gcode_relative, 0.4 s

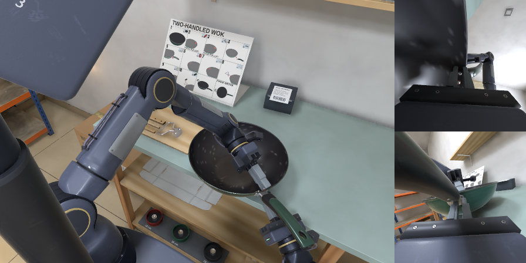R 440 -138 65, 59 76 28, 81 -57 -15, 7. L 464 -120 84, -43 -83 -35, -19 -29 94, 11. Base. Camera -65 -205 746, 64 38 -67, 52 -86 0

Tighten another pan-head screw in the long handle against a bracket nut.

T1 G91 G1 X0.0 Y0.0 Z0.0 A0.0 B0.0 C0.0 S4.6
T2 G91 G1 X-0.3 Y0.5 Z0.6 A0.0 B0.0 C0.0 S5.9
